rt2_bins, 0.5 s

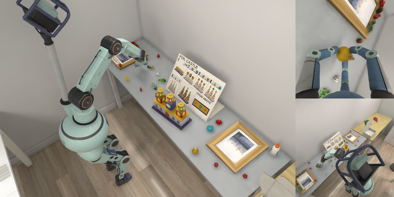R 577 292 99, 26 54 -80, 95 1 31, 36, tips 0 -26 146, 19 11 146, -25 15 146. Base. Camera -157 -1135 1474, 30 58 -75, 82 -56 -10

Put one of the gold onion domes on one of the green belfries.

0 106 42 164 126 127 81 218 128 128 128 127 128 128 129 128 128 128 128 128
